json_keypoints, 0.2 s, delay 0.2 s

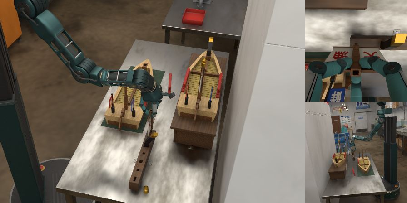R 530 -226 177, 0 0 -100, -83 -55 0, 14, tips 0 -17 152, 13 8 152, -12 7 152. Base. Camera 214 -1454 1294, 19 74 -64, 97 -23 2
{"arm": {"points": [529.9, -226.5, 297.3, 544.1, -217.0, 177.3, 515.8, -235.7, 177.3], "thumb": [0.0, -16.6, 151.8], "index": [13.4, 7.7, 151.9], "middle": [-12.0, 6.9, 152.2]}, "base": [0.0, 0.0, 0.000]}

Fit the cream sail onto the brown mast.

{"arm": {"points": [530.0, -226.7, 315.2, 538.2, -220.9, 195.2, 521.5, -231.9, 195.2], "thumb": [0.0, -5.8, 147.2], "index": [0.1, -0.3, 144.8], "middle": [2.4, -1.7, 143.8]}}
